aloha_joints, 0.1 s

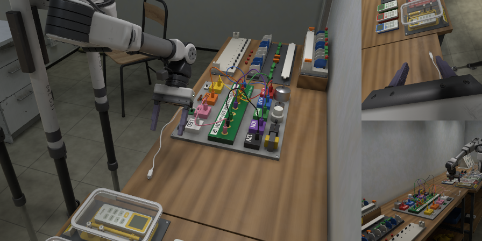R joints 73 115 -103 144 -100 101 159, 527 -173 132, 0 -66 -75, -100 1 0, 70. Torso joints 642. Base. Camera 799 -908 677, -25 80 -55, 95 30 0
[1.277, 2.002, -1.802, 2.513, -1.751, 1.769, 2.781, 0.63, 0.642, 0.000, 0.000, 0.000]

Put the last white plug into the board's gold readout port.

[1.148, 1.950, -2.017, 2.478, -1.872, 1.844, 2.926, 0.63, 0.641, 0.000, 0.000, 0.000]
